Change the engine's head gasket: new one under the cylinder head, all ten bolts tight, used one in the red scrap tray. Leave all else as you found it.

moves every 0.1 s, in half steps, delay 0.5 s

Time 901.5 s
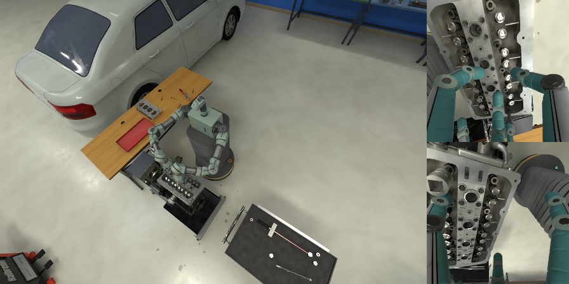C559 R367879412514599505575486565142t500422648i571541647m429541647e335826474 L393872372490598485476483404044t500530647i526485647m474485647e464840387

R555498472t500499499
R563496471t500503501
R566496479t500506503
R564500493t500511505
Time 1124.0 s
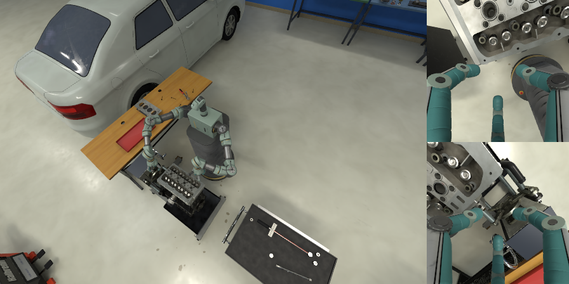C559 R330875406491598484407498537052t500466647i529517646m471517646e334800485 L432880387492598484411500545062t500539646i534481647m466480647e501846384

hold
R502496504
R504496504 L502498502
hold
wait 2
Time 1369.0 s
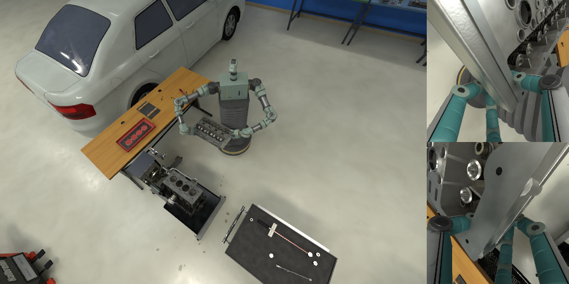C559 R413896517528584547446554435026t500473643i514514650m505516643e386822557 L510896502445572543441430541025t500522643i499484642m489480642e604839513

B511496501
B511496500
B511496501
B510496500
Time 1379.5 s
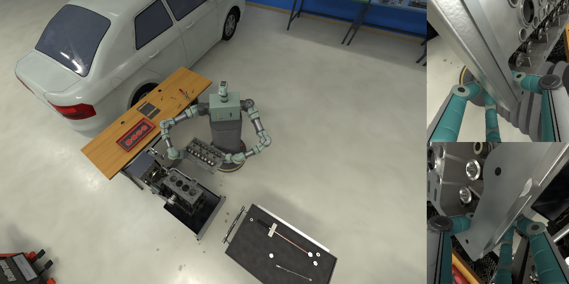C559 R390898450522588542445547431026t500473643i514513650m506515643e360822493 L487900438446574541441432544025t500522643i500484643m491479642e581841449

hold
R502464502500500500500 L510472503500500500500
hold
hold
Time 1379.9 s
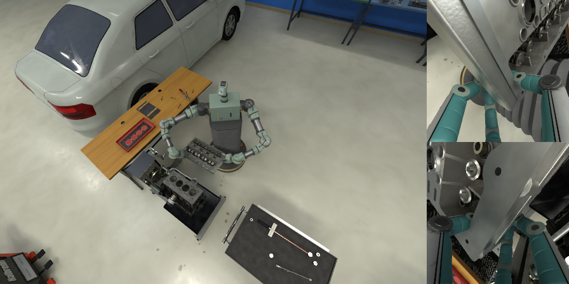C559 R390899451520590540445544429025t500473643i514513650m506515643e360822494 L488903439448574541441433545025t500522643i500484643m491478642e581842449

R502464502498500500500
R502460502 L508454495
hold
R502464502498500500500 L511474505500500500500
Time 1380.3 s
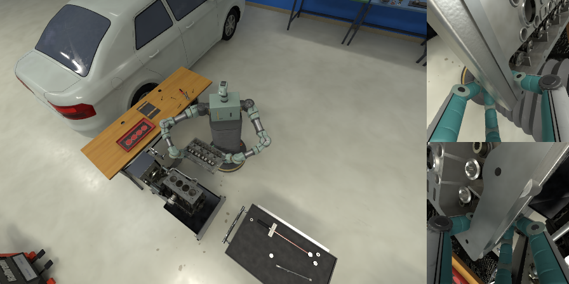C559 R391900452519591538444542428026t500473643i514513650m506515643e359823495 L488905440449575541441434546024t500522643i500485643m492478642e581842449

R502462500500500500500
L508470503
R502464502498500500500
hold
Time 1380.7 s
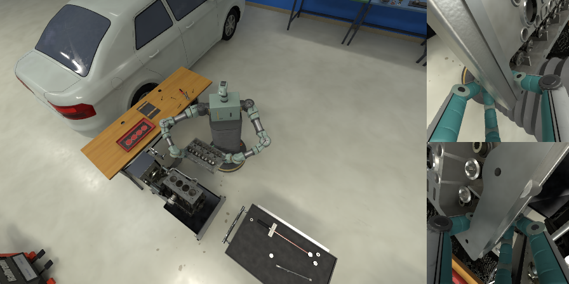C559 R391901453517591536444540427026t500473643i514513650m506515643e359823496 L488905440449576541440435547025t500522643i500485643m492478642e581843449

hold
hold
R502462502500500500500 L510472503500500500500
hold
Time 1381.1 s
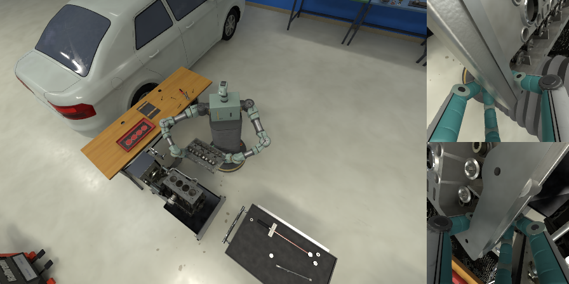C559 R391902453516592535443538427026t500472643i514512650m506515642e359823497 L489908441450576541440435548024t500522643i501485644m493478641e581844449

R502462502500500500500 L508472503500500502500
R502462502498500500500 Li472531466m519529480
R504460502
R504460500 L508454495
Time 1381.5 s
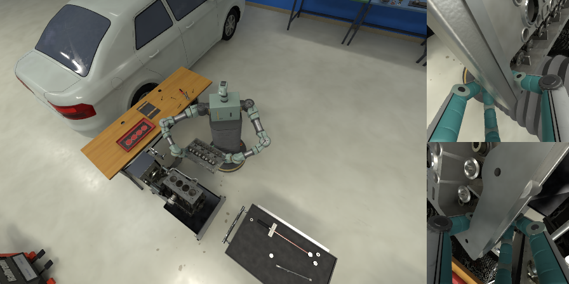C559 R391903454515593534443536426025t500472643i514512650m506515642e358823498 L489908441451577541440436548025t500522643i501485644m493478641e581844449

hold
R502462502500500500500 L508472503500500500500
hold
R502460502500500500500 L508472503500500502500
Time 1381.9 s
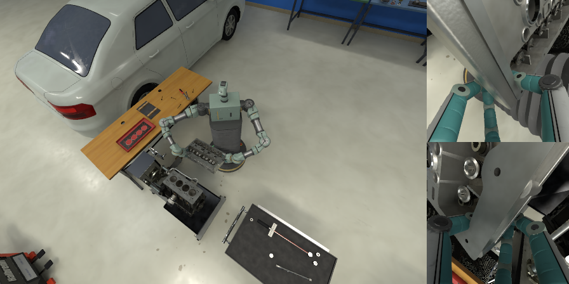C559 R392904455513594532443533425025t500472643i514512650m506515642e358824499 L489910442452577541441437550024t500522643i501485644m494478641e580845450

R502462504498500500500
R504460502
hold
R504460502500500500500 L508472503500500500500
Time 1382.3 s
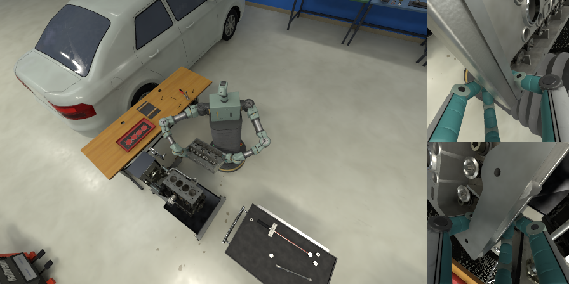C559 R392905455512595530443531424026t500472643i514512650m506514642e358824500 L490912443453578541440438551024t500522643i502485644m494478641e580845450

L508472503
hold
R504462504500500500500
R504460502500500500500
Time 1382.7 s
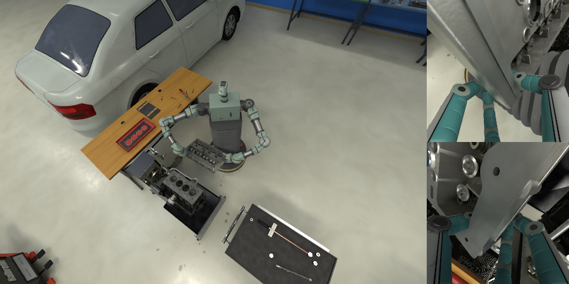C559 R392906456509595529442528424025t500470644i513510649m506514642e357824500 L490912443453578541441438551024t500522643i501485644m494477641e580846450

hold
hold
hold
hold
